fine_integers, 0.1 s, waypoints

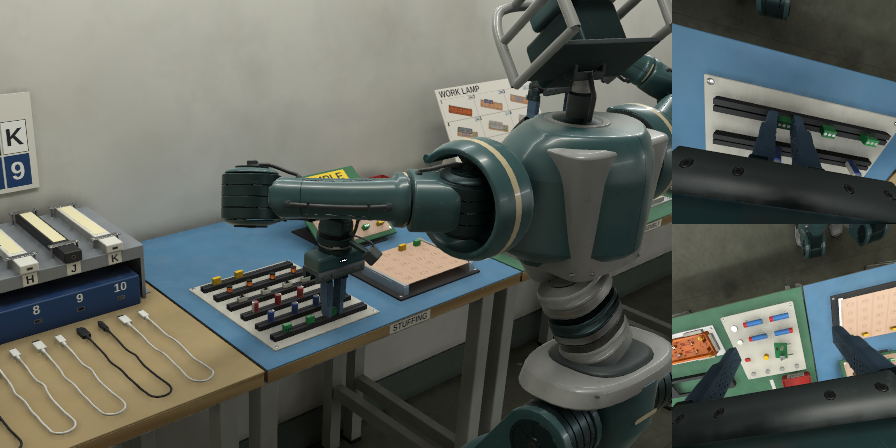R 311 -332 309, 0 0 -100, 0 100 0, 110. L 354 216 24, 0 1 -100, -1 100 1, 17. Base. Camera -688 1099 732, 71 -60 -37, -64 -77 3
31122,-33187,30931,1,31415,3,11000,35419,21617,2395,-116,31410,84,1692,0,0,0

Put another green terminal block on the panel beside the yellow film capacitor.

31174,-33178,30938,3,31415,4,11000,35415,21611,2888,-83,31326,130,1198,29,-8,-2
